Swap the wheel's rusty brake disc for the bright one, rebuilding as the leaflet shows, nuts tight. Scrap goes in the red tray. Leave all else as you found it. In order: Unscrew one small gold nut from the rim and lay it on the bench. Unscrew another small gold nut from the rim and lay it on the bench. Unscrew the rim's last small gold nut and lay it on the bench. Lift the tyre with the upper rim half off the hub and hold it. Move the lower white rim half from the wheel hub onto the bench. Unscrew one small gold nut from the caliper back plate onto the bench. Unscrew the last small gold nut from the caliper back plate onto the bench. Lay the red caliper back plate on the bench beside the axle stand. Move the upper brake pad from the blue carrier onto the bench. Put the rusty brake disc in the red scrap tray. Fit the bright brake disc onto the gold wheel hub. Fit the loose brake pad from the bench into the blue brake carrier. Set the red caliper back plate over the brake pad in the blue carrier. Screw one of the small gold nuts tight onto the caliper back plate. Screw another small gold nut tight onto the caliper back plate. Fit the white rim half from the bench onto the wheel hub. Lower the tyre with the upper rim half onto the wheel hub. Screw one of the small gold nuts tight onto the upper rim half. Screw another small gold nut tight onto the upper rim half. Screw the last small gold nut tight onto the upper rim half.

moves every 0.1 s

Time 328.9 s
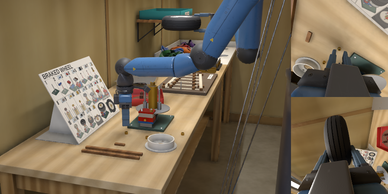C515 R562535736401500516500600500067e612561651 L478625599500600500492500600023e549550567

hold
hold
hold
L500500499
hold
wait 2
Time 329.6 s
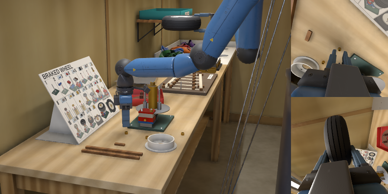C515 R562535736401500516500600500067e612561651 L478626599500600500490500600023e549550567

L501502500501509500500
L501504500501518500500
L501507499500524500500
L500508499500527500500
L500508499500525501500
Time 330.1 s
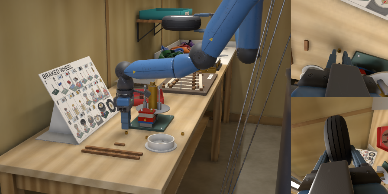C515 R562535736401500516500600500067e612561651 L478629599500600500524500597023e548549567

L501509499500520500500
L501510499500511500500
L501510499
L501507499
L500502499500500500477
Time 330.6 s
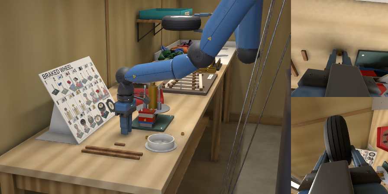C515 R562535736401500516500600500067e612561651 L478634599500600500541500591023e547548568

L500499499
hold
hold
hold
hold
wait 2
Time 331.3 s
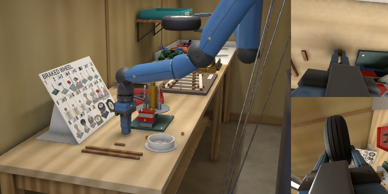C515 R562535736401500516500600500067e612561651 L478634599500600500542500591012e547548568

L500492500500495500500
L500484500500489500500
L502480500500480500500
L503478500500472500500
L503476501500464500500
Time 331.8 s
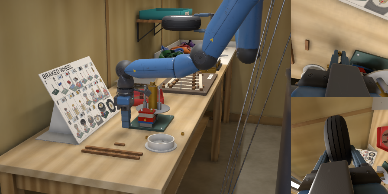C515 R562535736401500516500600500067e612561651 L479626600500600500514500599012e550550567

L504474503500459500500
L506475504500456500500
L508477506501454500500
L509479507501453500500
L510482508500454499500
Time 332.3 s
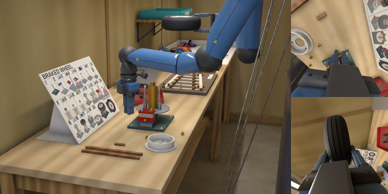C515 R562535736401500516500600500067e612561651 L482613603499600500436499577012e554552566

L511486509500454499500
L511488510500454500500
L512490511500454500500
L513491511500454500500
L513494511500457500500
